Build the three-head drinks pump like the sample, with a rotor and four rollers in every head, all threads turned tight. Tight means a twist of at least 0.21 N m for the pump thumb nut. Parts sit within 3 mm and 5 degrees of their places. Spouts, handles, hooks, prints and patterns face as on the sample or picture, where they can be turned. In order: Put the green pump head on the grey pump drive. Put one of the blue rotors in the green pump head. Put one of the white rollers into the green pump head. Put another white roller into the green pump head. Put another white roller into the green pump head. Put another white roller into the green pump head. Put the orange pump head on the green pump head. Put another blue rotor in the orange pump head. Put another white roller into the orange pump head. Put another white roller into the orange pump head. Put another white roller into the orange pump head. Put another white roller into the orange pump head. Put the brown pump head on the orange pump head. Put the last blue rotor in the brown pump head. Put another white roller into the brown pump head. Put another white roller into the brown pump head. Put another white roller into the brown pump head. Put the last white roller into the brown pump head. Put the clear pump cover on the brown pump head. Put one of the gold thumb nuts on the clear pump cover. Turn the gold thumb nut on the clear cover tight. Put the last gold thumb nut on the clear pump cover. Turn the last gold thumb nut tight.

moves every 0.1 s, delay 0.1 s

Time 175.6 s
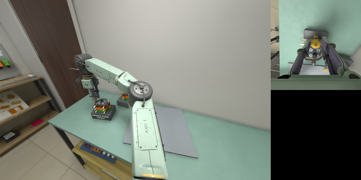C531 R432591375500600500496500600034e506555330

R499500500500444500500
R500500500500444500500
R500500500500444500500
R500500500500444500500e501500500
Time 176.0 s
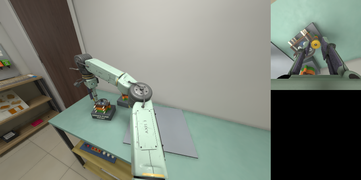C531 R432591375500600500423500564034e505557330

R499500500500447500484e501494498
R500499500500468500500
R501499500500489500500
R500499500500498500500
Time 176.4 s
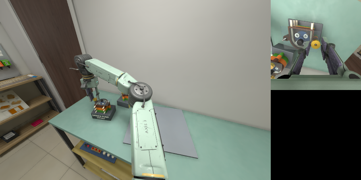C531 R432591375500600500400500500029e505556330

R500500500500503500500
R500500500500523500500
R500500500500545500500
R500500500500554500500
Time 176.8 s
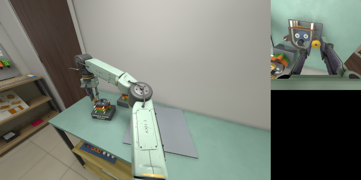C531 R432591375500600500401500512026e505555330

R500500500500555500500
R500500500500557500500
R500500500500557500500
R500500500500556500500
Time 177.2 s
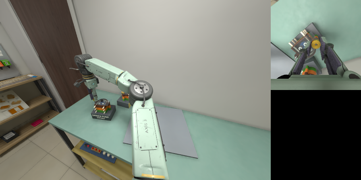C531 R432591375500600500441500581026e506553329

R500500501500556500500
R500500501500556500500
R500499501500556500500
R500499501500557500500
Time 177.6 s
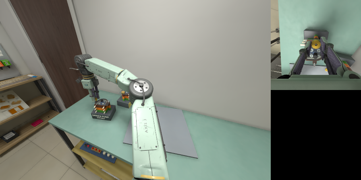C531 R432591375500600500520500598026e506551328

R500499501500557500500
R500499501500556500500
R500499501500556500500
R500499501500557500500
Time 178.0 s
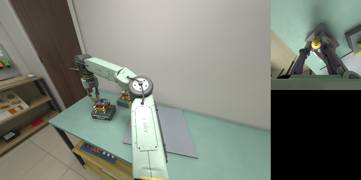C531 R432591375500600500586500551026e506548327

R500499500500556500500
R501499500500556500500e500498499
R501499500500555500500e500502501
R501499500500557500500
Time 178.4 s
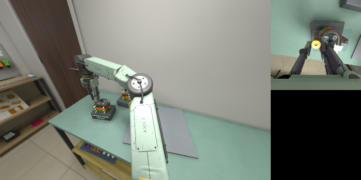C531 R432591375500600500595500470026e506545326

R500499500500557500500e500499500
R500499500500557500500e500502501
R501499500500556500500
R501499500500557500500
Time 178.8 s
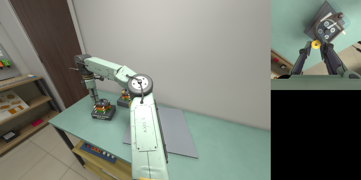C531 R432591375500600500541500409026e506545326

R500499500500553500500
R500499500500533500500
R500499500500512500500
hold
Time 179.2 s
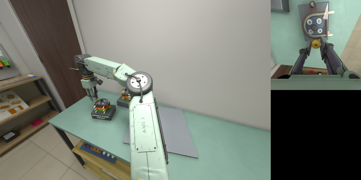C531 R432591375500600500473500404026e506543324

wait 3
R500498499
hold
hold
R500498499500500500510
R500498499500500500508
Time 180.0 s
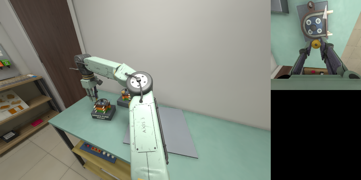C531 R432591375500600500471500404026e506542324

hold
hold
R500501501500488500500
R500500500500465500500
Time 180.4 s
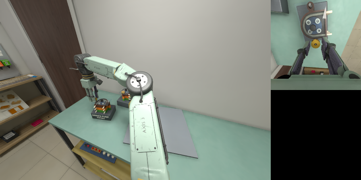C531 R432591375500600500473500404034e506542324

R500500500500450500500
R500501500500444500500
R501501500500444499500
R500500500500444500500
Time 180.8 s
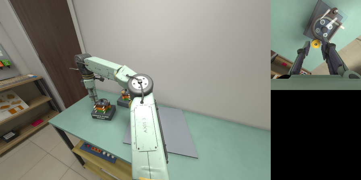C531 R432591375500600500544500410034e506545326

R500500500500443500500
R500500500500443500500
R500500500500444500500
R500500500500444500500
